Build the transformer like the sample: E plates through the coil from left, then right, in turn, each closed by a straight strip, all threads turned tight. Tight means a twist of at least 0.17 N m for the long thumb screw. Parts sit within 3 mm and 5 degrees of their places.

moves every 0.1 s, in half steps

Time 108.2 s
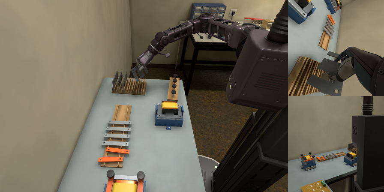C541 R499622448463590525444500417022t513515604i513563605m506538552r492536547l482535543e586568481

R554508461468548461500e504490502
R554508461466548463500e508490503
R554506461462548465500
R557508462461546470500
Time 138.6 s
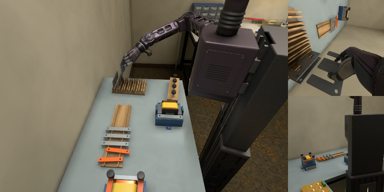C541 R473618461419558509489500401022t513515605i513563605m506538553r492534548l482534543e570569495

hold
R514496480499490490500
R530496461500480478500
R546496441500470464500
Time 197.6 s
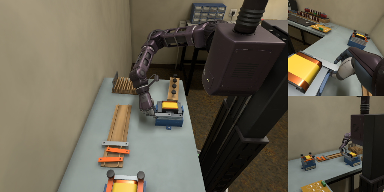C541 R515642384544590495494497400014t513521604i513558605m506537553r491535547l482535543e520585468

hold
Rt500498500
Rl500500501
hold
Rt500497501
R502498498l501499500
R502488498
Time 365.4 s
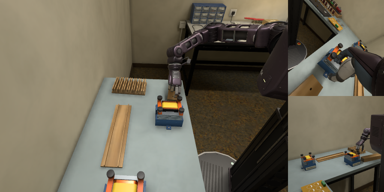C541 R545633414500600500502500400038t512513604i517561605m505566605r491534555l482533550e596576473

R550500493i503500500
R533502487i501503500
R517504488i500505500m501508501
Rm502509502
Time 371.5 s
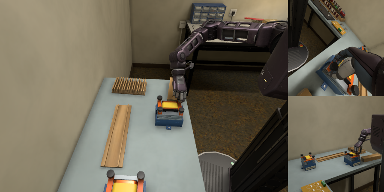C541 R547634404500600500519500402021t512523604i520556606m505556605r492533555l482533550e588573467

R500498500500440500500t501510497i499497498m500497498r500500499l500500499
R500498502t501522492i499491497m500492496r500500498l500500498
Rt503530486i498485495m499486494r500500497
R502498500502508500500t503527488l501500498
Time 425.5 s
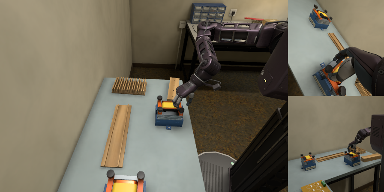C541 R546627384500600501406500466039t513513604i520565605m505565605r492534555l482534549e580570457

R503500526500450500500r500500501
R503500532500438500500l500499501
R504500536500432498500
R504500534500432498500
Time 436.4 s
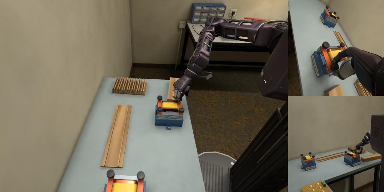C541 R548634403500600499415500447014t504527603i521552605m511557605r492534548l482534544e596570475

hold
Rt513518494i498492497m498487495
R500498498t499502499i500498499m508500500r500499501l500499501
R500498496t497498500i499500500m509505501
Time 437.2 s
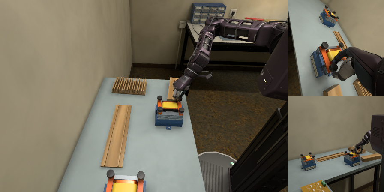C541 R547632404500600500415500447022t504523603i521556605m511560605r492534549l482534544e596569474

R500464496t506490501m498505500l501498502
R500470496t507493501i499506500m496503500r500501504l501499504
Rm496500500r500500503
R502494498t503499500
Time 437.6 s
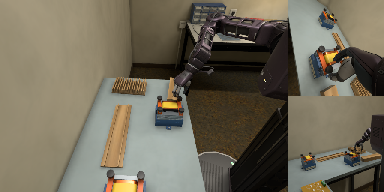C541 R547627403500600500415500447038t511514604i520564605m507565605r492534552l482532547e596566475

Rr500500502l500500502
Rt501500500
R500500496t501499500i500501500m500501500r500500502
R487500489500486500500
R474500479500468500500l500500501
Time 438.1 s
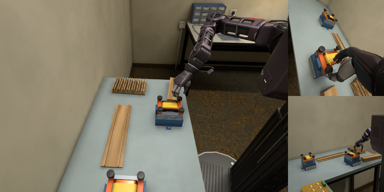C541 R547627403500600500416500445039t513513604i520565605m506566605r492534555l482532549e595565474

R458502466502448500500
R447502459502438500500
R439500456500434500500
R437498456500432502500
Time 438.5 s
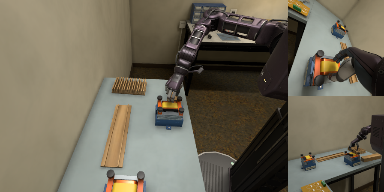C541 R539627397501600501439501421040t513513604i520565605m506566605r492534555l482532550e586559465

R441498454500430502500
R445500455500430500500
R449502459498436500500
R456506464498446500500
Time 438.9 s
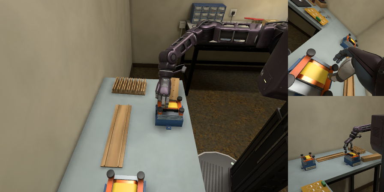C541 R525627388501600500486500401040t513513604i520565605m506566605r492534555l482532550e577570451

R471520475500464502500
R486536485500480502500
R496532496
hold
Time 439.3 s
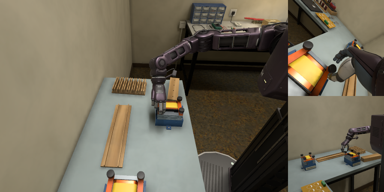C541 R521633385500600500504500400040t513513604i520565605m506566605r492534555l482532550e573576441

hold
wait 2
R502500498
hold
hold
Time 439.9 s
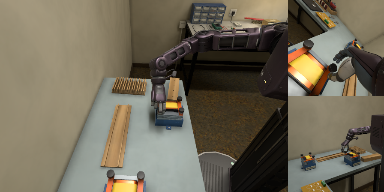C541 R521633385500600500503500400040t513513604i520565605m506566605r492534555l482532550e573576441

R502504502t500505500i500495500m500495500
R500508504
R501506506i500495500m500495500
Rt500504500i500495500m500494500e498490500
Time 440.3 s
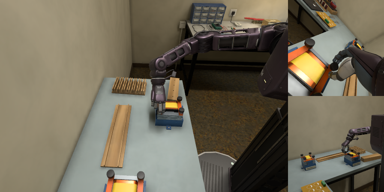C541 R521634386500600500503500400030t513518604i520560605m506560606r492534555l482532550e573577441

R502498502i500495500m500494500
Rt500504500i500495500m500494500
Rt500504500i499500500m500500499
R502500500502504500500t500504500i500501500
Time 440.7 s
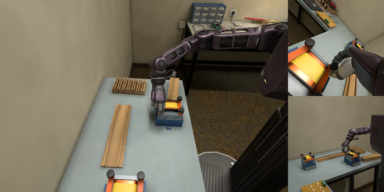C541 R521634386500600500503500400023t513521604i520557606m506557606r492534555l482532550e573575442

R502500500500520500500t500504500
R502498500500536500500t500504500
R504498500500548500500t500504500
R504498498500550500500t500505499i499495499m500497499
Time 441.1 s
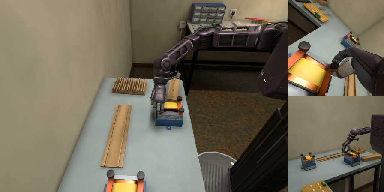C541 R522634386500600500478500402021t512525605i520558606m506559605r492534555l482532550e575574446

R504498498500552500500t502516494i498489497m499490497r500500498l501501498
R502498498500552500500t504527488i498484495m499484494l501500498
R502498498500552502500t505528486i498484494m499484493r500500497l501500498
R502498498500552500500t506528486i497484494m499483493l500500498
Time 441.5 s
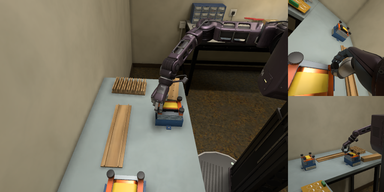C541 R522634386500600501446500416016t509528603i521555605m505558605r492534553l483533548e576566450

R502498498500552500500t508528487i497485495r500500498l500500498
R500498498500552500500t510528487r500500498l500500498
R500498500500552500500t512528487r500500498l500500498
R498498500500550500500t514528486r500500498
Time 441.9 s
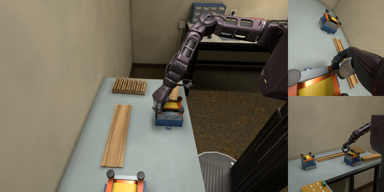C541 R522634385500600500421500438014t504528603i521552605m505558605r492534550l482533545e575558448

R498498500500534500500
Rt517528486m500482492r499501498l500501498
hold
hold
R498498500t510515495i498493498m499490497
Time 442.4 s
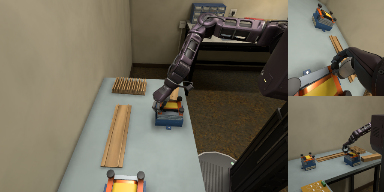C541 R522634385500600500416500446014t505528603i522552605m506558605r491535548l482534543e575560448

R496498500t499500500i499500500m499500500r501499501l500499501
R496498498t499498500i500502500m499502500
R494496499t500501500i500501500m499500500
R496484498t501499500i500502500m500502500
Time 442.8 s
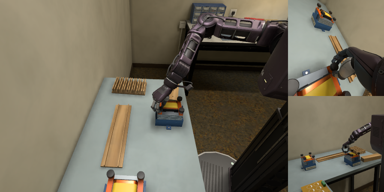C541 R521634385500600500415500447019t504525604i522555605m505559605r492534549l482533544e574560448

R498470498t501498500i500504500m500504500
R502464498t505488500i499510500m500508500r500500502l500500502e508512519
R504466498t506488500i498508500m500503500
R504480498t506492501m500501500r499501504l501499502
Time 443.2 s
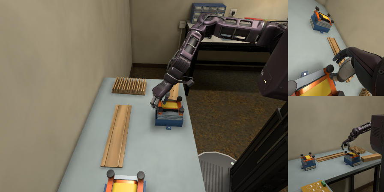C541 R521627385500600500415500447037t509514604i521564605m505565605r492534551l482533546e576561451

R500490498t503498501r499500503l500501503
Rt502500500r500500503l500501503
Rt501501500r500500502
Rr500500502
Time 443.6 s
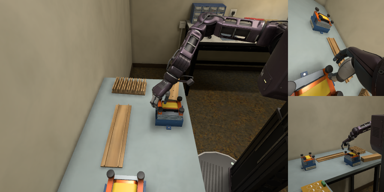C541 R521627385500600500415500447038t512514604i520564605m505565605r492534555l482533549e576560451

R502498504500492500500t501499500i500501500m500501500
R504500516500474500500l500500501
R503500528500456500500
R504500536500442500500
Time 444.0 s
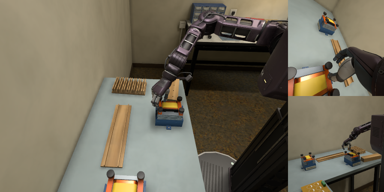C541 R521627389500600500428501431040t513513604i520565605m505566605r492534556l482533550e577559453

R502498538500436500500
R504498538500432500500
R504500538500430500500
R504500538500430502500
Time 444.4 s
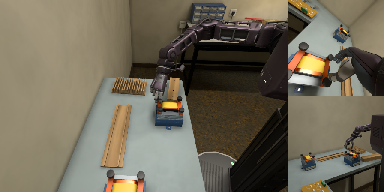C541 R522627397501600500465500406040t513513604i520565605m505566605r492534556l482533550e580567457

R504502538500434502500
R504504538500440500500
R505516532500456500500
R504534518502474500500e496520482
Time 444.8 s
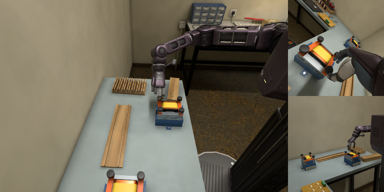C541 R522629405500600499500499400040t513513604i520565605m505566605r492534556l482533550e579574454

R503536506e497514486
R500522500e499506492
hold
R502500498
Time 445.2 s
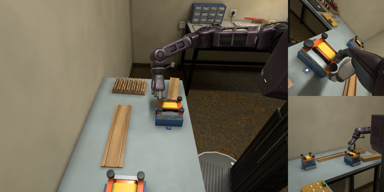C541 R522633405500600500503500400040t513513604i520565605m505566605r492534556l482533550e578576452

hold
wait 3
R500502500498500502500t500505500i500496500m500495500
R500504500
R500504502t500505500i500496500m500495500
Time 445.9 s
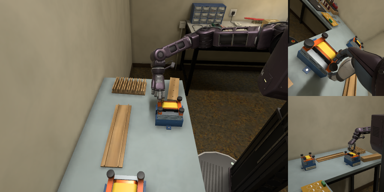C541 R522634406500600500503500400033t513516604i520562605m505562605r492534556l482533550e579576453

Rt500504500i500496500m500495500
Rt500504500i500496500m500495500
Rt500504500i500496500m500495500
Rt500504500i500496500m500497500
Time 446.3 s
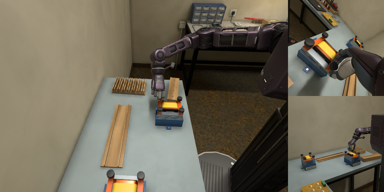C541 R522634406499600500503500400024t513521604i520558605m505557606r492534556l482533550e579576453

R502500500500502500500t500504500i500496500m500500499
R502500500500518500500t500504500i500501500
R502500500500538500500t500504500m500501500
R504498500500550500500t501510497i499494498m500494498r500500499l501500499
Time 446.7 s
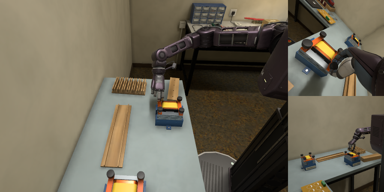C541 R522634406500600500491500400021t513524605i521558605m505558605r492534556l482533550e581576456

R504498498500550500500t502520492i498486496m499487495r500500497l501500498e518480534
R504498498500550500500t503520492i498485496m499486495
R502498498500552500500t505521491l500500498
R502498498500552500500t506520492i497488496r500500498l500500498
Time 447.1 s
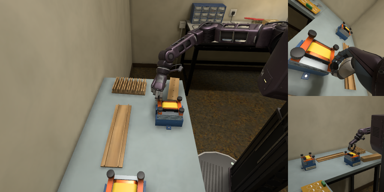C541 R523634406500600500458500409016t509526603i521554605m505556605r492534553l482533548e584572462

R502498500500552500500t509523490i497488496m500486494r500500498
R502498500500552500500t510526488i497486495m500485493r500500498l500500498e496446502
R502498500500552500500t511527488i497485495m500484493r500500498
R502498498500552500500t512527488r500500498l500501498
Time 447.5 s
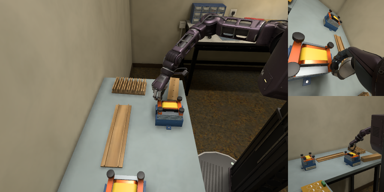C541 R523634406500600500433500426015t507527603i522554605m505557605r492534551l482534546e584563463

R502498498500550500500m499483493r500500498
R502498500500534500500t515527487m499483492r500501498l500501498
hold
hold
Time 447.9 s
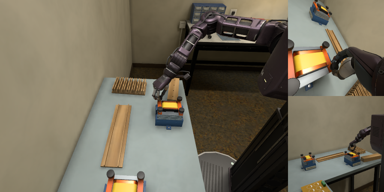C541 R523634405499600499416499446015t506527603i522553605m507557605r492534548l482535543e584562463

Rt517527487m498482492r500501499
hold
R500498500t509515496i497493498m498490497
R500498498t499500500i500499500m501500500r500499501
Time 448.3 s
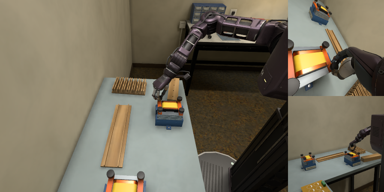C541 R523634405499600499416499446015t507527603i522553605m506557605r492535547l482535543e584562463

R498498496t499498500i500502500m501502500
Rt500497500i500504500m501504500
R498500496502488498500t502491500i500508500m500508500r500500502l500500501
R500500496502464498500t505490501i499508500m499505500r500500503l501498502
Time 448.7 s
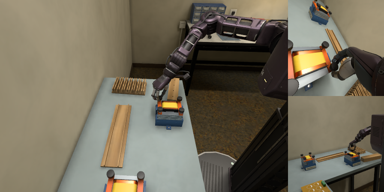C541 R523634405500600500417500445025t506522603i522558605m507562606r492534549l482535543e583561462

R498498498502446500500t505493501i498505500m499501500r500499503l500498504e498506498
R498496496500436502500t504498501m499498500r500500505l500499503e509556507
R500500498500424502500
R502500500500414500500t502507500i499495500m499494500r499500503l500500503
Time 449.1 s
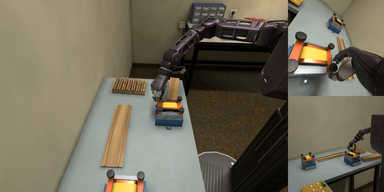C541 R522634405500600501446500416034t511516605i520563605m506563605r492534554l482533547e584568462

R502502500500404500500
R502498498498406500500t501506500i500495500m500494500r500500501
R502498498498436502500t500505500i500495500m500494500
R502498500t500504500i500495500m500494500
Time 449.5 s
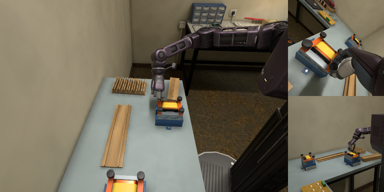C541 R522634405500600499500499400021t513522605i520557605m505556606r492534556l482533550e579577453

R502498502502494500500t500499500i500495500m500497500
R502500502502502500500t500507498i499497499m500496498
R502500502502520500500t501519494i498491497m499490495r500500498l501500499
R502500502502538500500t503530487i498486494m499485492l501500498
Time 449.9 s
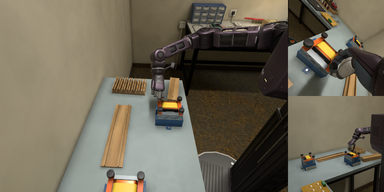C541 R522634405500600499502499400019t513523605i520555606m505555606r492534556l482533550e579577453

R504498502500550500500t504531486i498484494m499484492r500500497
R502498500500552500500t505529487m500483492l501500498
R502498500500552502500r500500498l500500498e520474536
R502498500500552502500t509528487r500500498l500500498
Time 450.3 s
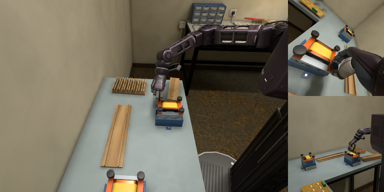C541 R523634406500600500466500406016t508526604i521553605m506555606r492534552l483533547e584574460

R502498502500552500500i497486495r500500498l500500498
R502498502500554500500t512528487m498481491r500500498
R500498502500554500500t514528487r500500498l500501498e499450506
R502498502500554500500t516528487m497480490r500500498
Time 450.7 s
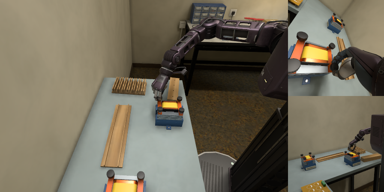C541 R523634405500600500436500423014t505527603i521552605m507556606r492534550l482533545e585567464

R502498502500552500500
R502498500500550500500t518527487r500501499l500501499
R502498498500534500500t518527487i495485494m505486493
Ri495484493m505487494
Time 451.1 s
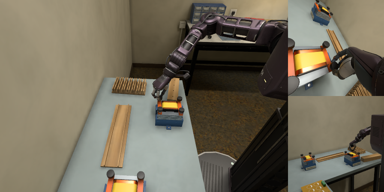C541 R523634406500600499417500444011t506528603i522553605m499551604r492534548l482534543e584563464

Rr499501499
R506498495502502500500
Rt516527487i496481492
hold
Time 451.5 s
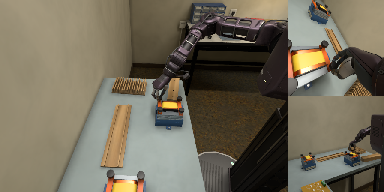C541 R522634406500600500415500447013t508528603i522555605m503552604r491535547l482535543e584563464

R506498495500500500500
R505498493t509514495i497490497m501493497
Rt499500500i499500500m500501500
R503498492t500498500i499502500m500502500
Rt501496500i500504500m499504500
